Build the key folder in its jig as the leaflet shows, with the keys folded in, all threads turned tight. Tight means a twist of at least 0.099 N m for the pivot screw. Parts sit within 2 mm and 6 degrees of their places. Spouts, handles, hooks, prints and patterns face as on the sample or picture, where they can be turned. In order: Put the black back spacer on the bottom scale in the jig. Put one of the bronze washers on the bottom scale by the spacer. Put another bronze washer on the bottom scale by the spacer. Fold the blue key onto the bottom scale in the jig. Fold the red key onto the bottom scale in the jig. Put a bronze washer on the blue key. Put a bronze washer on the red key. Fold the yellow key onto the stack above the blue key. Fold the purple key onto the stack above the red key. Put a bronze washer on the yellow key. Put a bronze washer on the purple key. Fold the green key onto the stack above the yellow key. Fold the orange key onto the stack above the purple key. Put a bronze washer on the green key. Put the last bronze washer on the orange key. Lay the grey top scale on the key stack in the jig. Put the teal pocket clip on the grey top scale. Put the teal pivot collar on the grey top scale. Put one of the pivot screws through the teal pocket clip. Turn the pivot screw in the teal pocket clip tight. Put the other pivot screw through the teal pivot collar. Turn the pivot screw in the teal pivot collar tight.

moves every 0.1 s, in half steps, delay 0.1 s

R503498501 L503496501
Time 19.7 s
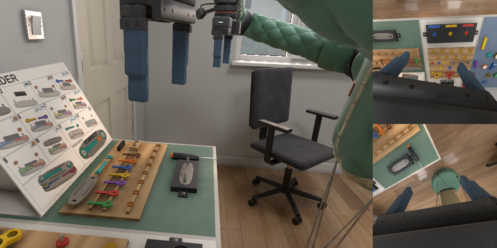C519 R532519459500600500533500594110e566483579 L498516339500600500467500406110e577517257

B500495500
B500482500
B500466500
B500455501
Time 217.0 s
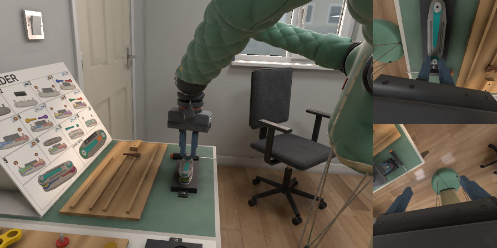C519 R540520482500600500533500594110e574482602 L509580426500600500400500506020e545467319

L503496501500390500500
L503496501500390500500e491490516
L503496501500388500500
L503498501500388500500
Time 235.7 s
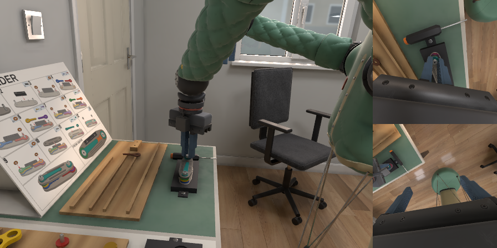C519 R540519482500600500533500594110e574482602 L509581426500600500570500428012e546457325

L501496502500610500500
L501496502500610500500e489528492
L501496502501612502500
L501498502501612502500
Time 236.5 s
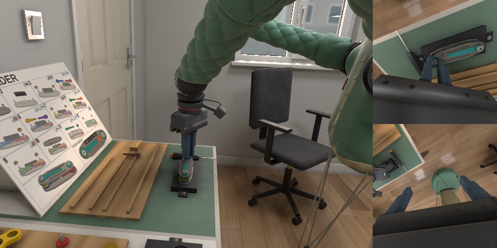C519 R540520482500600500533500594110e574483602 L509581426500600499425500434012e545465321

L501498502500610500500
L501498502501612502500
L501498502501612502500e492520497
L501496502500612500500
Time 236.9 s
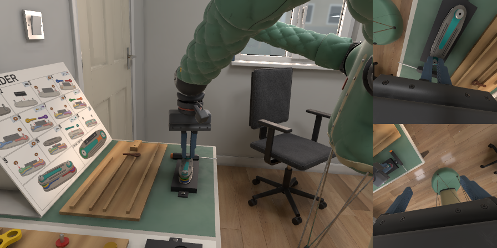C519 R540519482500600500533500594110e574482602 L509581425500600500400500508012e545468319

L502496504498612501500
L502496504501614502500e492512502
L504496503501614502500
L504496503500614500500e492520497
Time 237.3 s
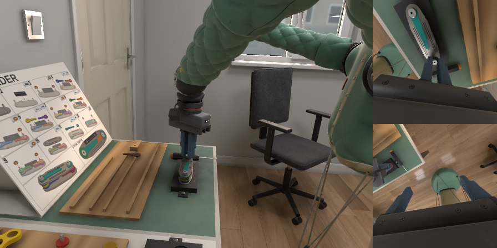C519 R540520482500600500533500594110e574482602 L509581426500600500438500578012e545470318

L504496503500612500500
L501496502500612500500
L503496501500612500500
L503496501500612500500e492512502
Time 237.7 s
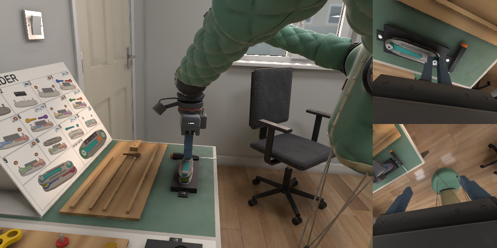C519 R540519482500600500533500594110e574482602 L509581426500600500515500599012e545472317

L503496501500610500500
L503496501500610500500
L503496501500592500500e491510505
L503496501500574500500
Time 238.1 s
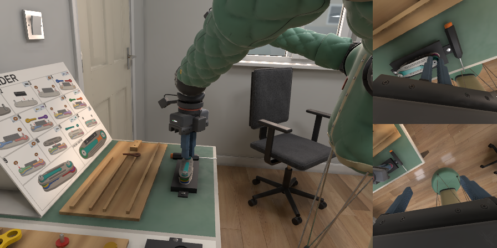C519 R540519482500600500533500594110e574482602 L509581426500600500578500562012e545474316

L503496501500544500500
hold
hold
hold
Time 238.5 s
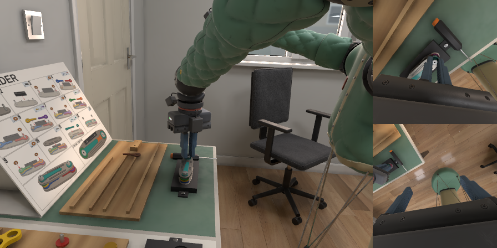C519 R540520482500600500533500594110e574482602 L509581426500600500589500546012e545475316

L503496501498500501510
L503496501498500501507
hold
hold
hold
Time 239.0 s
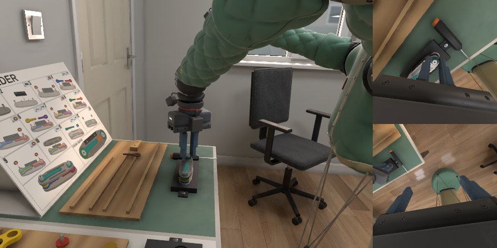C519 R540520482500600500533500594110e574482602 L509581426500600499589500546019e545474316

hold
L503498501500486500500
L503498501500462500500
L503496501500434500500e494502506
L503496501501412502500
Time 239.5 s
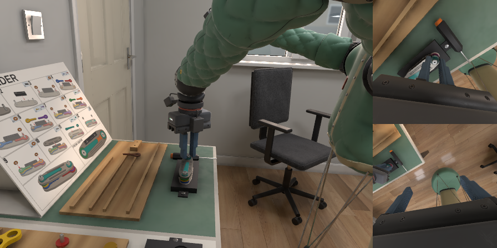C519 R540520482500600500533500594110e574482602 L509581426500600499579500562019e545474316

L503496501501398502500
L501496502500396500500
L501496502500392500500e490494512
L503498501500394500500
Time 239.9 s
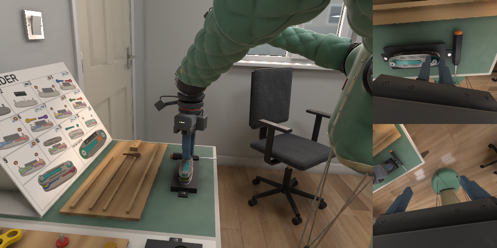C519 R540519482500600500533500594110e574482602 L509581426500600500518500598019e545472317

L504498500500392500500
L503496501500396500500e491492514
L503494501500396500500
L503496501500394500500e492494511
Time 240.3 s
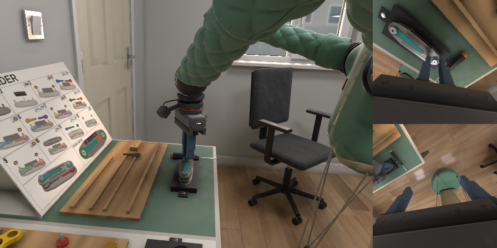C519 R540520482500600500533500594110e574482602 L509581426500600500444500583019e545470318

L503496501498394501500
L503498501498396501500
L503498501500396500500e491492514
L503496501501394502500
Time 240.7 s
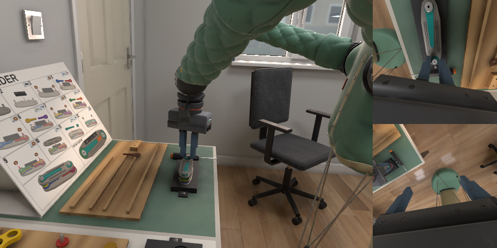C519 R540520482500600500533500594110e574482602 L509581426500600499402500521019e545468319

L502496499500394500500e492496511
L503496501500394500500
L503498501500396500500
L501496502500396500500e492490515
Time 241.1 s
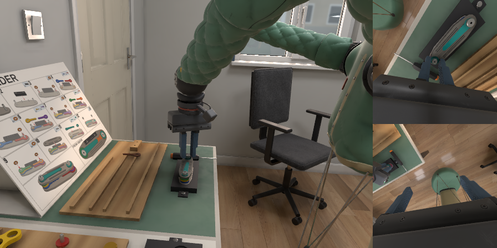C519 R540520482500600500533500594110e574482602 L509581426500600500416500446019e545465320

L501496502500394500500
L503496501500396500500
L503496501501402502500e492488515
L503496501501420502500
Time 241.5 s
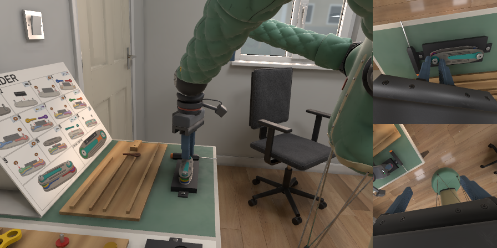C519 R540519482500600500533500594110e574482602 L509581426500600500475500403019e545462322

L503498501500444500500
hold
L503496501500494500500
hold
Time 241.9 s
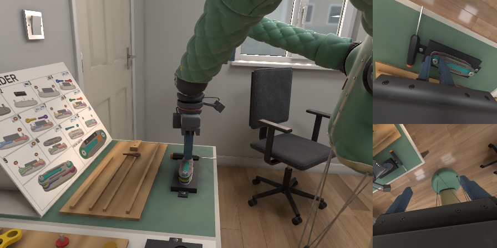C519 R540520482500600500533500594110e574482602 L509581426500600500508500400019e545461323

hold
L503498501498500501481
hold
hold
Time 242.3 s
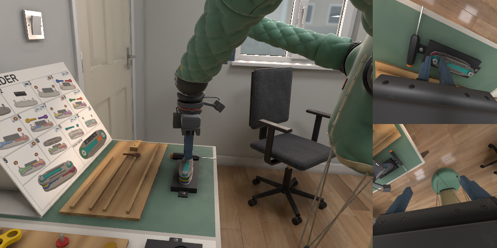C519 R540519482500600500533500594110e574482602 L509581426500600500509500400016e545460323

hold
L503496501500514500500
L503496501500540500500
L503496501500566500500e491520496
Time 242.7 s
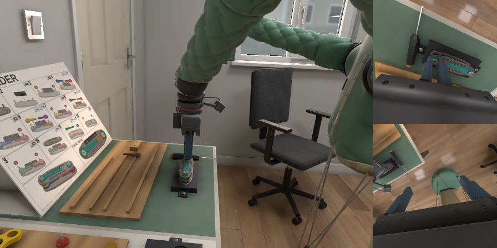C519 R540520482500600500533500594110e574482602 L509581426500600500502500400012e545461323

L503496501500588500500
L503496501500602500500
L503496501500606500500
L503496501500606500500e492520497
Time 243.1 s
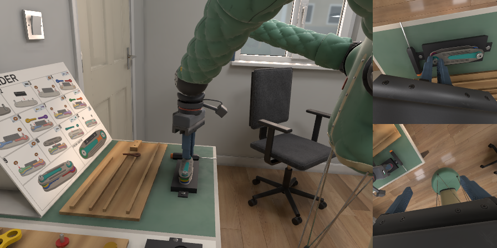C519 R540520482500600500533500594110e574482602 L509581426500600500440500420012e545464321

L503496501500606500500
L503496501498606501500
L503496501498604501500e488518504
L503496501498604501500
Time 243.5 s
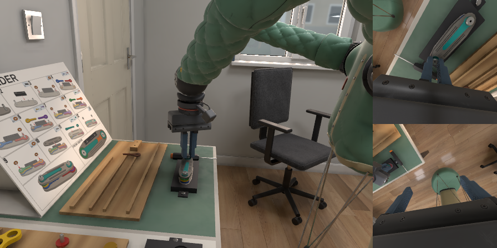C519 R540519482500600500533500594110e574482602 L509581426500600500401500484012e545468319

L503496501500606500500
L501496502500606500500
L501496502500606500500e490514503
L501496502500592500500
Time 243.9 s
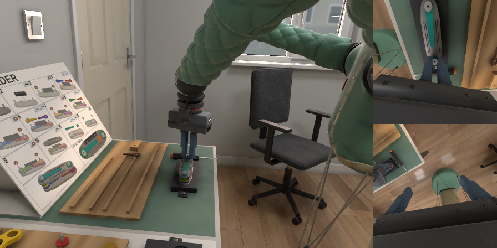C519 R540519482500600500533500594110e574482602 L509581426500600500418500557012e545470318

L503498501500464500500
hold
hold
hold
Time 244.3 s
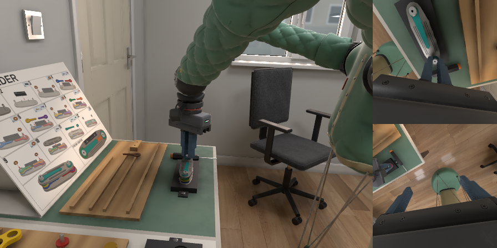C519 R540520482500600500533500594110e574482602 L509581426500600500415500553012e545469319

hold
L503496501500500500514
hold
hold
hold
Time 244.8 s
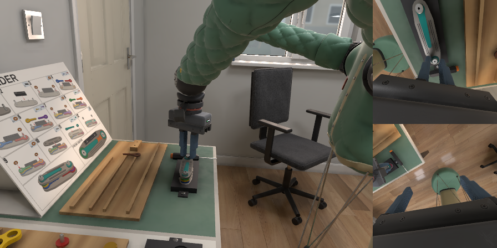C519 R540520482500600500533500594110e574482602 L509581426500600500415500552026e545469318

L503496501
L503492501
L503478501
L503456501
L507434501
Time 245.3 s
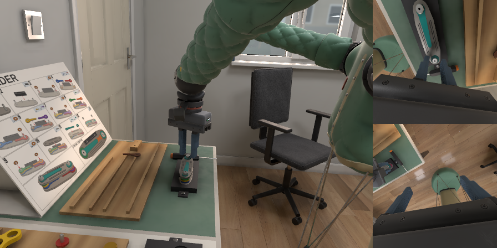C519 R540520482500600500533500594110e574482602 L509578426500600500415500552026e547468317

L516418501
L527418499e525488482
L535432497
L533454498
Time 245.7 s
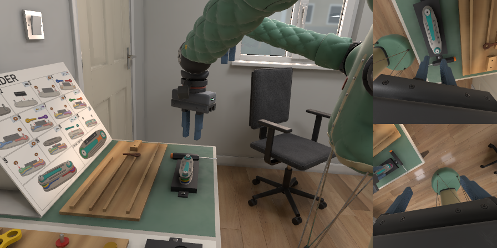C519 R540519482500600500533500594110e574482602 L513563426500600500415500552026e553465313

L524476499
L512488501
hold
L504496503
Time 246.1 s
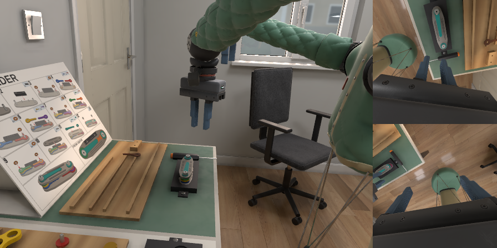C519 R540520482500600500533500594110e574482602 L517558425500600500415500552026e555464311

hold
hold
hold
hold
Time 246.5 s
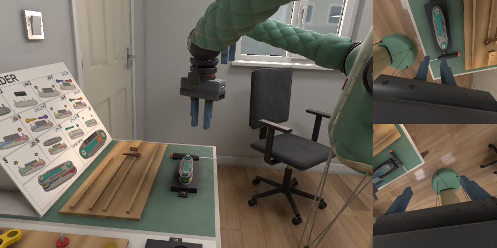C519 R540519482500600500533500594110e574482602 L517558425500600500415500552026e555464311

hold
hold
hold
hold
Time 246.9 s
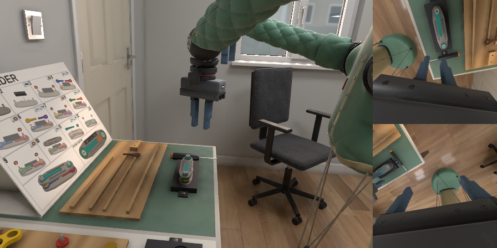C519 R540520482500600500533500594110e574482602 L517558425500600500415501552026e555464311

done
